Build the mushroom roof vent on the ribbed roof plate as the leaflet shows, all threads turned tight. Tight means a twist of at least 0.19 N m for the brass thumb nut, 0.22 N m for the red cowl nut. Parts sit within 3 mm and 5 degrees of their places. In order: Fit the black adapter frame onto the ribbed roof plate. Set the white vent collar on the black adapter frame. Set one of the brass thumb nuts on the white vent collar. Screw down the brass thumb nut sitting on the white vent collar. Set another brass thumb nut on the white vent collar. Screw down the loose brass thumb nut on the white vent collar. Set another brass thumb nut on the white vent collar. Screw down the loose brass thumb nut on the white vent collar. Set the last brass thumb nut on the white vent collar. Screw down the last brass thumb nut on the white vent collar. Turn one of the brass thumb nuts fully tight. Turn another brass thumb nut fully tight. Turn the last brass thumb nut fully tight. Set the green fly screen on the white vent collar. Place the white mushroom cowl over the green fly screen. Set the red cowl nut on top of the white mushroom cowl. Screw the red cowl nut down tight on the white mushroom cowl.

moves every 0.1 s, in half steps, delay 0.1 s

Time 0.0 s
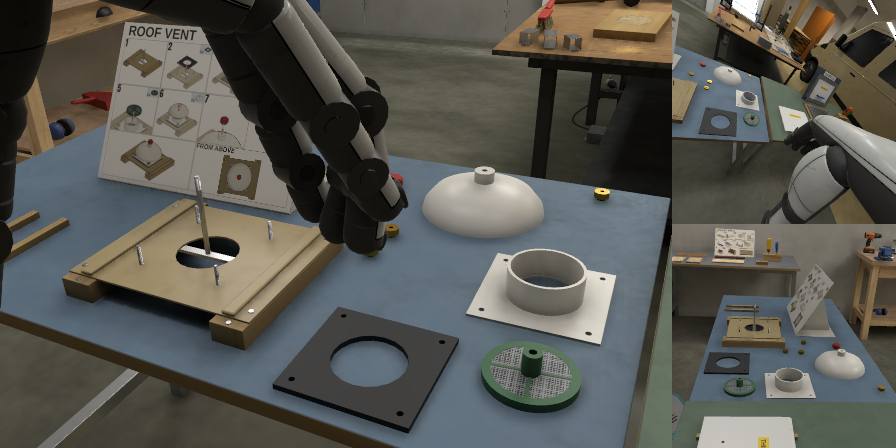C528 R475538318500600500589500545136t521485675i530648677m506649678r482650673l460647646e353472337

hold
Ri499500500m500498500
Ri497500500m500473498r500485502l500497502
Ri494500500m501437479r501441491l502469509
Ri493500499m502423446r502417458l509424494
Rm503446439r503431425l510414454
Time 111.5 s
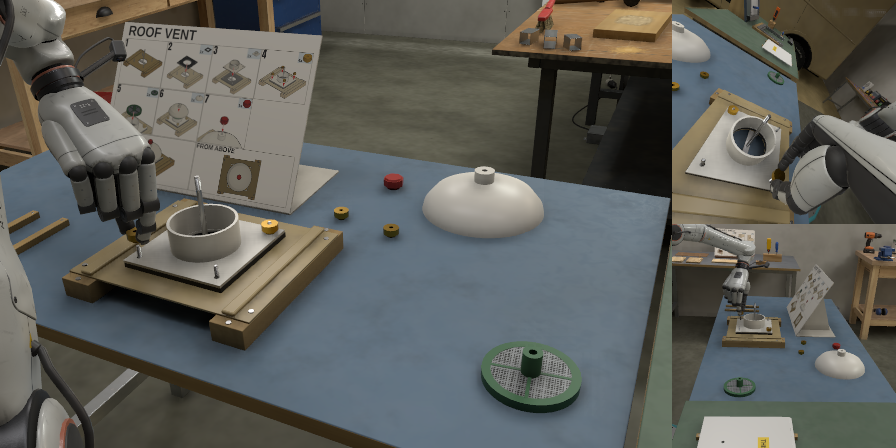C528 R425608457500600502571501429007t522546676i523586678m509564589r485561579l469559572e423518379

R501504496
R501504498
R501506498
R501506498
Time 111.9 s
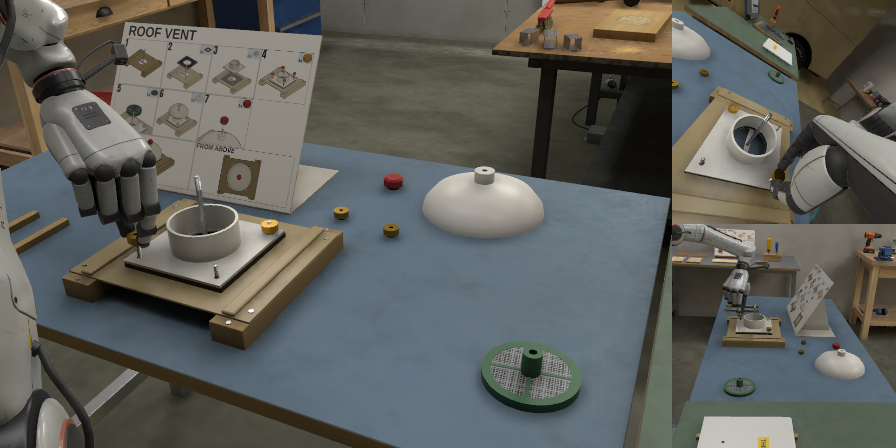C528 R425610457500600501571501429007t522546676i523586678m509564589r485561579l469559572e423518379

R501508496
R501508496
R501508498
R501506498
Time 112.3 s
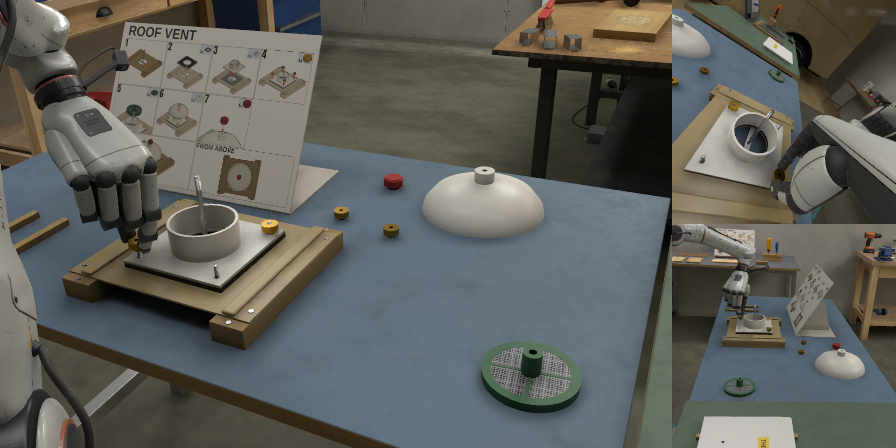C528 R425612457500600501571501429007t522546676i523586678m509564589r485561579l469559572e423519380

R501506498
R501508498
R501508498
R501506498
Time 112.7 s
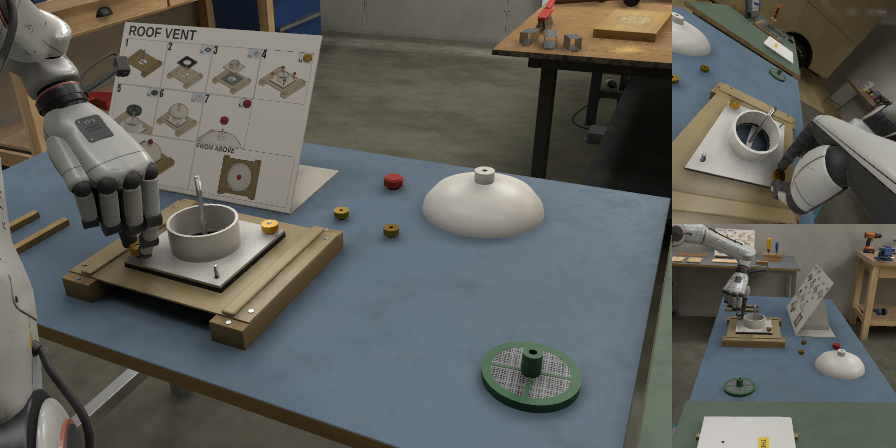C528 R425614457500600501570501429007t522547676i522586678m509564589r485561579l469559572e423519380

R501498498
hold
hold
hold
hold
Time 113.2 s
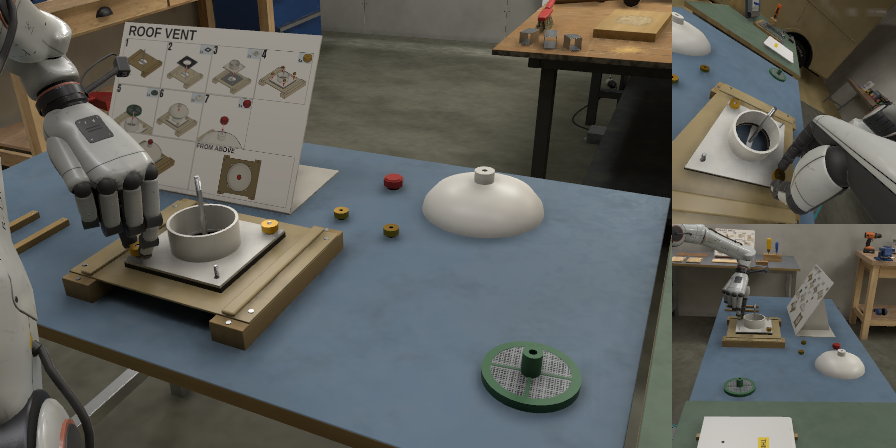C528 R425614457500600501571501429007t522547676i522586678m509564589r485561580l469559572e423519380

hold
Rt501510497i501490497m500500501r500500501l500500501
Rt500498500i500502500m500500503r500499502l500499502
Rt499495500i501505500m500499504r500499503l501499503
Rt494496500i505503500m500499504r500499503l501499503
Rt488501500i512499500m500500503r500500503
Rt485506500i515494500m500500503l501500502
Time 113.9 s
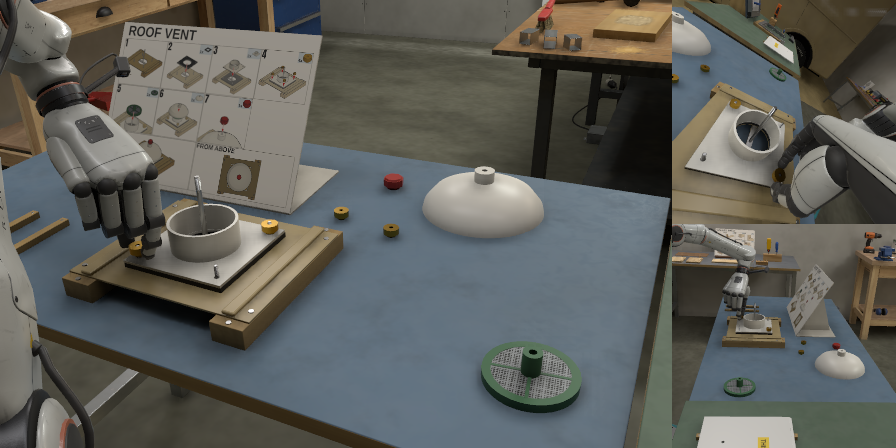C528 R425614457500600501571501429012t518543676i526590678m509563593r486560583l469558575e423519380

Rt487509500i512492500r500500502
Rt496509500i504491499m500500502l501500502
Rt505511499i497489498r500499502
Rt510513498i493487496m500500501
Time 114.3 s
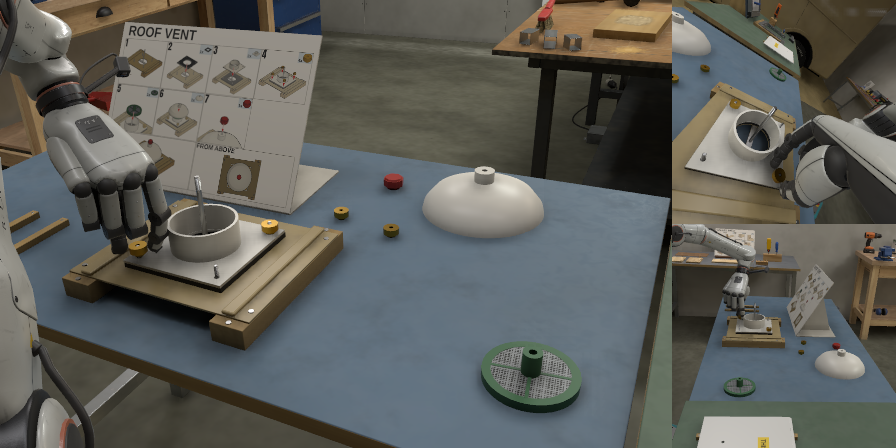C528 R425614457500600501571501429000t505552676i539580678m509563596r486560586l469558578e423519380

Rt511508499i494491497m500500501
Rt511507499r500500501l500500501
Rt512507499i495492497m500500501
Rt512508497i494492496
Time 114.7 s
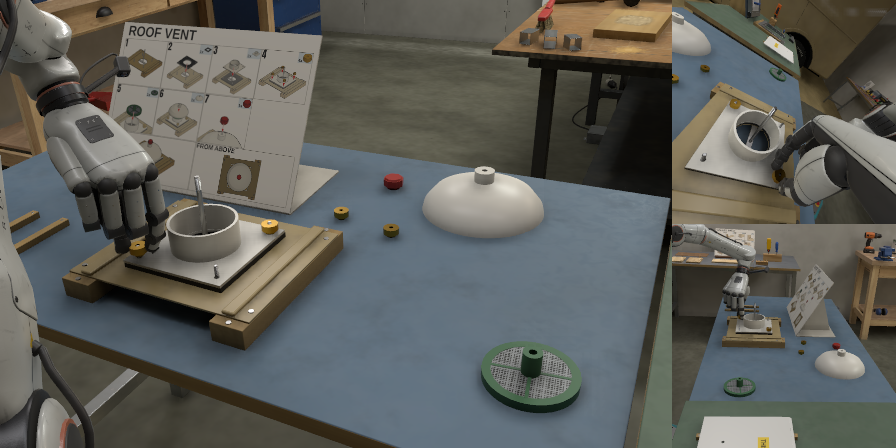C528 R425614457500600501571501429000t508553676i536580678m509563597r486559587l469558579e423519380

Rt513508497i493491496
Rt514510496i493490495m500500501
Rt514511496i494489496
Rt513513496i495488496
